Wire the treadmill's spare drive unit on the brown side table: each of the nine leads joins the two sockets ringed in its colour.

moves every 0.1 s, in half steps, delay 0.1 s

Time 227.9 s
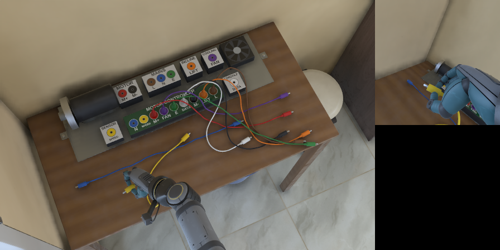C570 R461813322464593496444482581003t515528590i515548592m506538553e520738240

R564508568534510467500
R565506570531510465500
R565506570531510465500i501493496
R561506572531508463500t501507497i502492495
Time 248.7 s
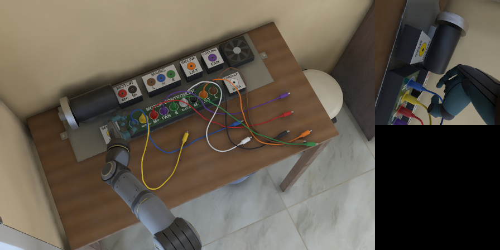C570 R453828376550548573421490560010t513523590i514556592m505536558e492766277

R584420478489468524500m500500505e605402457
R614450478479466519500e620418465
R632484477468468515500m500500502e630440473
R636508478461470508500e633464485
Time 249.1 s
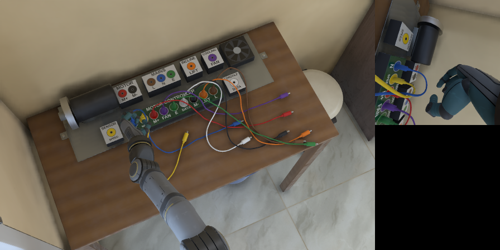C570 R469820372530561574412487546010t514523590i514556592m505536562e511751271

R630540479458474504500m500500501
R619562483456478502500
R595580488456480502500
R572588492456482504500
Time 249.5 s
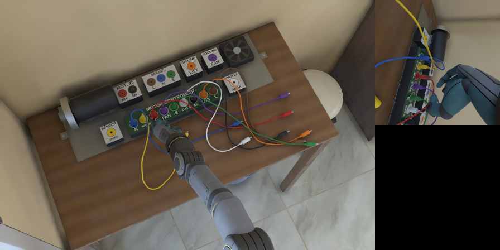C570 R488831369520578560407497536010t514523590i514556592m505536562e532752273

R550586495466486503500
R536576495478492501500
R522550497
R510526499496498501500
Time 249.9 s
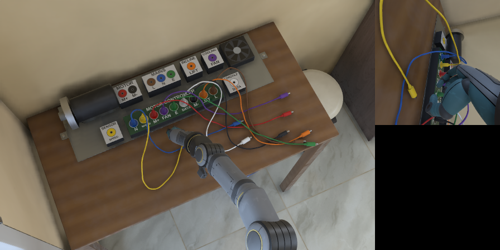C570 R493843368517585550405500532010t514523590i514556592m505536562e541760279

hold
hold
hold
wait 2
R499518506500502500500
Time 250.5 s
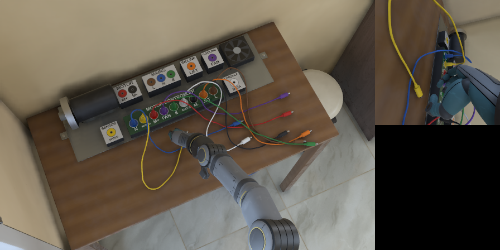C570 R493844368516585550405500531010t514523590i514556592m505536562e541761279

R498538512500504500500
R498556514
R498560512500504500500
R499552506
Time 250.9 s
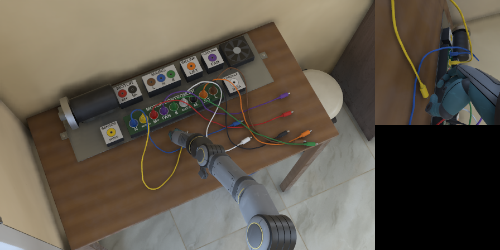C570 R493851369517585550406500533010t514523590i514556592m505536562e541765283

R501540504
R500526500
R500512500
hold
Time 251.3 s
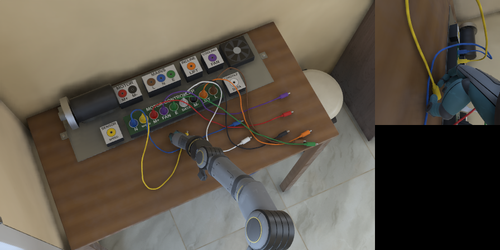C570 R493856370518585550406500534010t514523590i514556591m505536562e541768285

hold
Rt500504500i500495500
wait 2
Rt500502500i500495500
Rt500502500i500495500
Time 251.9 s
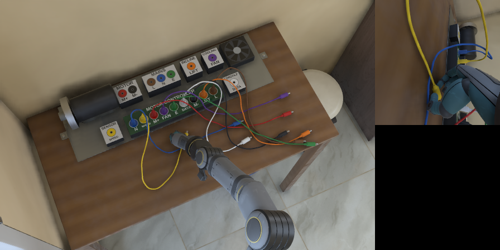C570 R493856370517585550406500534005t514527590i515552591m505536562e541768285

hold
Rt500500499i500498499
Rt501505497i501494496m500500498
Rt501510495i502490494m500500497
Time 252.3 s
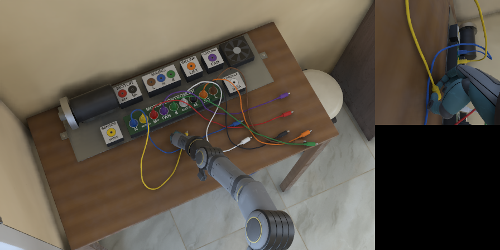C570 R493856370518585550406500534002t515528590i515549591m505536561e541768285

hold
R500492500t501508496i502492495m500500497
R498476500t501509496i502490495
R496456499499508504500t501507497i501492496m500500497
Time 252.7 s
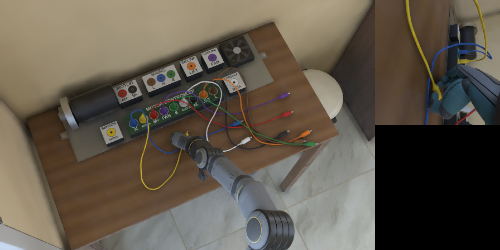C570 R493855370518585550406500534002t515528589i516549591m505536558e541768285

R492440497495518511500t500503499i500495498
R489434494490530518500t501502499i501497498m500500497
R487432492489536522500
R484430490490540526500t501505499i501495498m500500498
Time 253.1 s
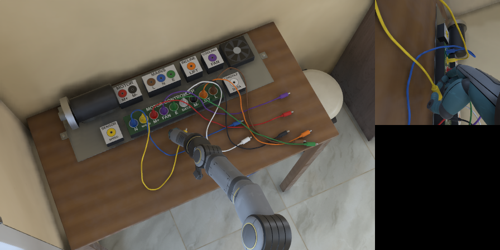C570 R491846369517588544411494546003t515527590i516549591m505536555e536760280

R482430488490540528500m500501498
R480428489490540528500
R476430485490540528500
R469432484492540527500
